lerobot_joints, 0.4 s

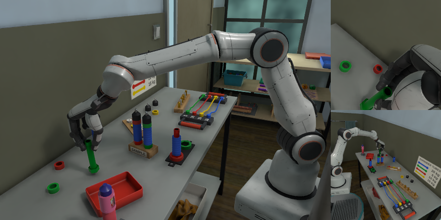R joints -44 22 82 -33 49 21, 596 471 124, 1 0 -100, 93 37 1, 13, tips 22 46 176, 34 81 178, 9 79 178, -14 57 92, -30 56 83. Torso joints 347. Base. Camera -74 828 567, 61 -68 -41, -75 -66 -1
{"j1.pos": -43.9, "j2.pos": 22.2, "j3.pos": 82.4, "j4.pos": -33.4, "j5.pos": 48.6, "j6.pos": 21.1, "grip.pos": 10, "thumb_x.pos": 21.5, "thumb_y.pos": 45.6, "thumb_z.pos": 176.2, "index_x.pos": 33.9, "index_y.pos": 81.1, "index_z.pos": 178.2, "middle_x.pos": 9.0, "middle_y.pos": 79.5, "middle_z.pos": 177.9, "ring_x.pos": -13.8, "ring_y.pos": 57.5, "ring_z.pos": 91.6, "little_x.pos": -29.9, "little_y.pos": 56.0, "little_z.pos": 82.7, "t1.pos": 347.0, "forward.pos": 0.0, "left.pos": 0.0, "turn_left.pos": 0.0}

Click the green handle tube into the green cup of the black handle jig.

{"j1.pos": -43.8, "j2.pos": 18.9, "j3.pos": 76.0, "j4.pos": -35.4, "j5.pos": 60.3, "j6.pos": 16.0, "grip.pos": 0, "thumb_x.pos": 22.6, "thumb_y.pos": 54.8, "thumb_z.pos": 174.1, "index_x.pos": 32.6, "index_y.pos": 76.6, "index_z.pos": 176.9, "middle_x.pos": 8.9, "middle_y.pos": 76.0, "middle_z.pos": 176.4, "ring_x.pos": -13.8, "ring_y.pos": 57.4, "ring_z.pos": 85.1, "little_x.pos": -28.8, "little_y.pos": 57.4, "little_z.pos": 77.1, "t1.pos": 347.1, "forward.pos": -0.1, "left.pos": 0.0, "turn_left.pos": 0.0}
